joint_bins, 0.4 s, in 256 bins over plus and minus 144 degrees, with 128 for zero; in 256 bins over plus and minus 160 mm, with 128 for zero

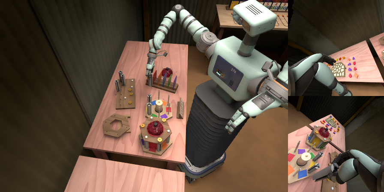R joints 92 107 -108 126 108 -35 2, 371 -338 1149, 1 0 -100, 80 60 0, 22, tips 13 22 104, 21 56 105, 5 57 105. L joints 119 86 -68 86 141 -122 71, 421 342 1529, 0 0 -100, -100 0 0, 81, tips 13 10 103, 18 -89 104, 3 -90 105. Torso joints 411. Base. Camera 791 481 1987, -27 -60 -76, -90 44 -3

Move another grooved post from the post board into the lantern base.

127 128 129 132 138 126 111 25 128 128 128 128 128 128 128 128 128 128 128 128 128 128 128 128 255 128 128 128 128 128 128 128 128 128 128 128 128 128
